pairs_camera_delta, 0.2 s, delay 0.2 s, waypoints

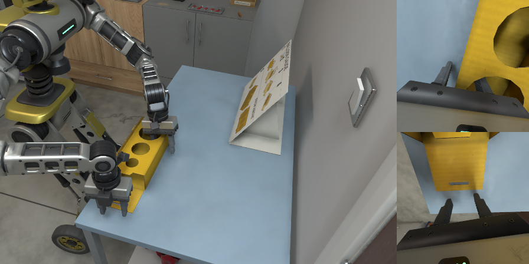R -237 220 819, -6 78 63, 100 9 -2, 50. L -119 60 1021, 9 87 48, -97 -3 25, 49. Base. Camera 1537, 6 -76 -65

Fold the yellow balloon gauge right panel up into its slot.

R: position x=-7 y=+8 z=+12 rotation rx=+0.2 ry=+0.0 rz=+0.4 | L: position x=-1 y=+10 z=+9 rotation rx=-0.1 ry=+0.0 rz=-0.5 grip=+1 | base forward=+0 left=+0 turn_left=+0.0
